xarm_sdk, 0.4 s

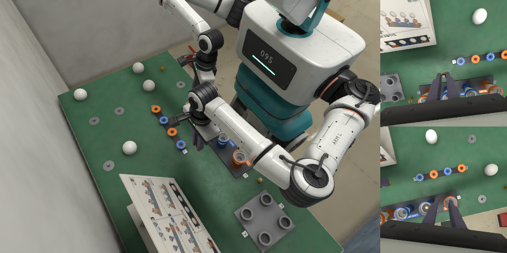R 300 -142 137, 15 -5 -99, -36 -93 -1, 31. L 404 33 133, 1 0 -100, 0 -100 0, 15. Base. Camera 639 330 848, -30 -44 -85, -84 54 1
right.set_servo_cartesian([300.3, -141.9, 137.4, -179.5, -9.3, -20.9])
right.set_gripper_position(205)
left.set_servo_cartesian([403.5, 33.3, 132.5, 179.8, -0.5, -0.2])
left.set_gripper_position(101)
base.move(0.0, 0.0, 0.0)

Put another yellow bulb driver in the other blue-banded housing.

right.set_servo_cartesian([316.4, -237.5, 127.3, -179.8, -6.7, -18.4])
left.set_servo_cartesian([329.3, 35.4, 134.7, 180.1, 0.0, -0.2])
left.set_gripper_position(2)
base.move(-0.1, 0.0, 0.0)
